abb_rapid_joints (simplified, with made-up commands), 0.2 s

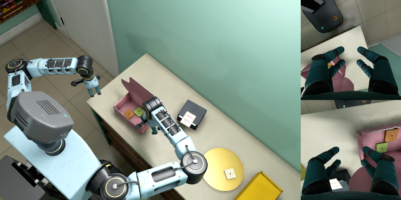R joints 83 40 -97 110 81 -81 -6, 423 -114 119, 1 1 -100, 22 97 1, 53, tips 18 -35 131, 19 35 131, -19 34 131, -19 -34 131. L joints 46 63 -52 126 74 -98 -65, 383 234 149, 0 -1 -100, 50 86 -1, 29, tips 19 22 131, 19 -23 131, -19 -23 131, -19 23 131. Torso joints 731. Base. Camera 54 -388 1270, 37 28 -89, 62 -79 1
T_ROB_R: MoveAbsJ [83.5,40.2,-97.0,110.4,81.0,-80.6,-5.9], v10, fine, tool0;
T_ROB_R: g_MoveTo 52.9;
T_ROB_R: Set_thumb [18.3,-34.5,130.9];
T_ROB_R: Set_index [18.6,34.6,131.4];
T_ROB_R: Set_middle [-18.6,34.1,131.1];
T_ROB_R: Set_ring [-18.6,-34.3,131.1];
T_ROB_L: MoveAbsJ [46.3,62.8,-52.0,126.1,74.0,-98.2,-64.6], v10, fine, tool0;
T_ROB_L: g_MoveTo 29.2;
T_ROB_L: Set_thumb [18.7,22.5,130.7];
T_ROB_L: Set_index [18.6,-22.9,130.5];
T_ROB_L: Set_middle [-18.6,-22.9,131.2];
T_ROB_L: Set_ring [-18.6,22.9,131.1];
Set_torso [731.2];
Set_base [0.0,0.0,0.0];

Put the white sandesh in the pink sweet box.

T_ROB_R: MoveAbsJ [83.0,53.0,-97.1,114.8,80.5,-80.2,-9.2], v300, fine, tool0;
T_ROB_R: g_MoveTo 53.4;
T_ROB_R: Set_thumb [18.3,-33.9,131.0];
T_ROB_R: Set_index [18.6,34.9,131.4];
T_ROB_R: Set_middle [-18.6,34.5,131.2];
T_ROB_R: Set_ring [-18.6,-34.4,131.2];
T_ROB_L: MoveAbsJ [46.3,62.8,-52.1,126.1,73.9,-98.3,-64.5], v10, fine, tool0;
T_ROB_L: g_MoveTo 29.7;
T_ROB_L: Set_thumb [18.7,22.7,130.7];
T_ROB_L: Set_index [18.6,-22.9,130.4];
T_ROB_L: Set_middle [-18.6,-22.0,130.6];
T_ROB_L: Set_ring [-18.6,23.2,131.2];
